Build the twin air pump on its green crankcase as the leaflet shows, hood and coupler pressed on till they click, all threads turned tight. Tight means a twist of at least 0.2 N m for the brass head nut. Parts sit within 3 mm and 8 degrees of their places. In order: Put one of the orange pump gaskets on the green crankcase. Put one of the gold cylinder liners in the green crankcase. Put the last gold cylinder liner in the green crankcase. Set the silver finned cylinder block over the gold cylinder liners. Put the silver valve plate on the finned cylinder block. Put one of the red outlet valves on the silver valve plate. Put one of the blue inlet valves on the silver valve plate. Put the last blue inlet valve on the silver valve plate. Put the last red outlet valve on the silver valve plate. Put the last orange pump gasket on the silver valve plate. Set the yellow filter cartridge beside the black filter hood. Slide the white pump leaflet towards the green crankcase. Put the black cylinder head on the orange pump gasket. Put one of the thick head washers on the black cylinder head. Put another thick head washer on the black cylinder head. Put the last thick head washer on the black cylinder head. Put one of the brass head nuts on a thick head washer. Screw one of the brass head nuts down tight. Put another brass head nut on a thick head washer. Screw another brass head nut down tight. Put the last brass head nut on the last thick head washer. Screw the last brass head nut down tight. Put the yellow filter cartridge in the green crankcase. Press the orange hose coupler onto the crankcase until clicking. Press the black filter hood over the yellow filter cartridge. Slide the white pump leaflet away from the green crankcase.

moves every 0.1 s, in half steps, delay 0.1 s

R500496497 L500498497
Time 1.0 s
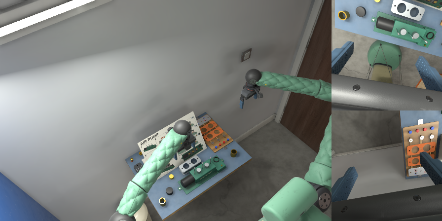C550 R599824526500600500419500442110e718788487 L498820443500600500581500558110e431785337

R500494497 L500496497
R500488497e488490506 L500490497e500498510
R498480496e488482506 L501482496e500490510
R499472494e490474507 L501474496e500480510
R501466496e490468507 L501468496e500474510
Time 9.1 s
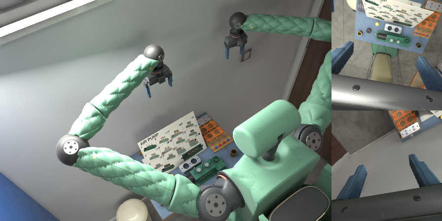C550 R575754552500600500403500477075e696705512 L474735480500600500584500553110e401700378

R465598459500564500500e469532535
R465596462502564501496e464522531
R465596462502564501500e458512530
R465594462500562500500e459528535
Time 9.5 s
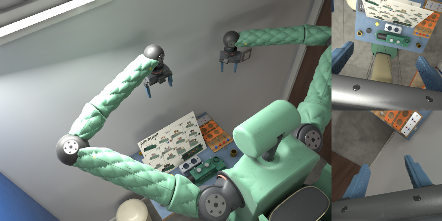C550 R568775545500600500403500524061e692709517 L474735480500600500585500553110e401700378

R464594461500562500500e454536539
R465596462500562500500e451526537
R470596465500556500500e449518533
R472600469499552502500e444518533
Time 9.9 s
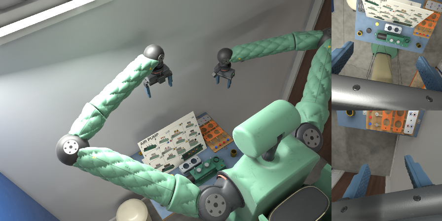C550 R560796538501600500423501564061e685715523 L474735480500600500585500553110e401700378

R477602473502542501500e447526532
R483602479502532501500e450530531
R488606485500520500500e450534531
R494606491500512500500e451540530
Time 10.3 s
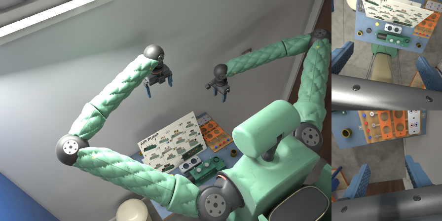C550 R556821533501600500444501583061e674721529 L474735479500600500585500553110e401700378

R497610493e457546529
R499608494e461550526
R499604497e454550525
R501608496e454552525
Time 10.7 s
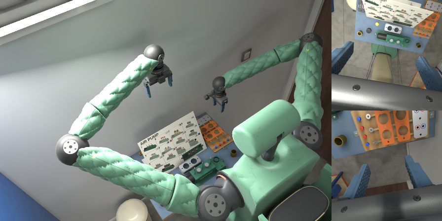C550 R555842532501600500446501584061e669728533 L474735480500600500585500553110e401700378

R499608497e453554524
R499608497e454558522
R499610497e452556521
R499608497e449558519
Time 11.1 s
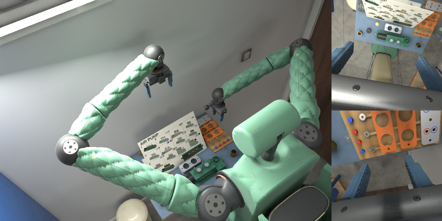C550 R555866532501600500446501584061e661738537 L474735479500600500584500553110e401700378

R499602497502500501500e448560516
R501592496e476582508 Le501508513
R501578496e494594501
R502564497e502588497
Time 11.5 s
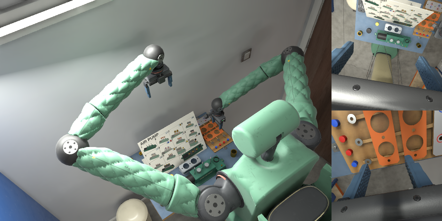C550 R555887532501600500446501584061e654751540 L473735480500600500585500553110e401700378

R501546498e501570496
R499526497e498550496
R498510499
R499502497
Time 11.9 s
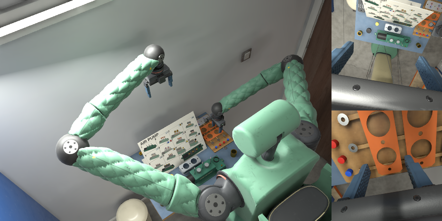C550 R555897532500600500446500584061e657766538 L474735479500600500584500553110e401700378

hold
hold
hold
hold
hold
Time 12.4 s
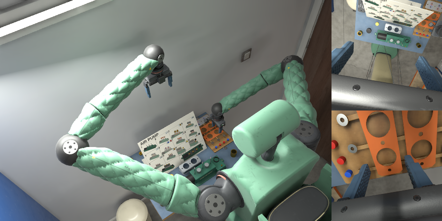C550 R555897532500600500446500584061e657766538 L474735479500600500584500553110e401700378

R501494496
hold
hold
hold
R502512497
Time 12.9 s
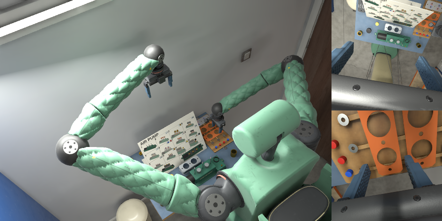C550 R555896532500600500446500584061e657766538 L474735479500600500585500553110e401700378

R503528495
R503534495
R501530498
R499522497
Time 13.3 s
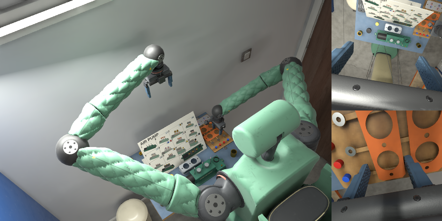C550 R556902532500600500446500584061e656769538 L474735479500600500584500553110e401700378

R501516496
R499506497
hold
hold
